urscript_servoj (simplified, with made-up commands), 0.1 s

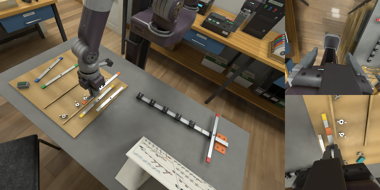R joints 101 32 36 85 0 26 -11, -16 -584 75, 0 -1 -100, -100 0 0, 13. L joints -29 10 0 115 0 55 29, 349 25 322, 0 0 -100, 0 -100 0, 94. Torso joints 802. Base. Camera 290 -800 593, -20 54 -81, 82 55 16
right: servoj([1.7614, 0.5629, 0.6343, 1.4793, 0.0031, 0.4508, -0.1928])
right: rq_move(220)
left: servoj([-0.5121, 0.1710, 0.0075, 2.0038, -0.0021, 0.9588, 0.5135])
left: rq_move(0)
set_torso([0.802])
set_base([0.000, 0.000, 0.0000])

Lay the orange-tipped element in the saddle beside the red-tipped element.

right: servoj([1.6471, 0.4865, 0.6860, 1.5801, 0.0168, 0.3812, -0.1000])
right: rq_move(255)
left: servoj([-0.5109, 0.1708, 0.0075, 2.0041, -0.0005, 0.9585, 0.5114])
set_base([0.000, 0.000, -0.0001])
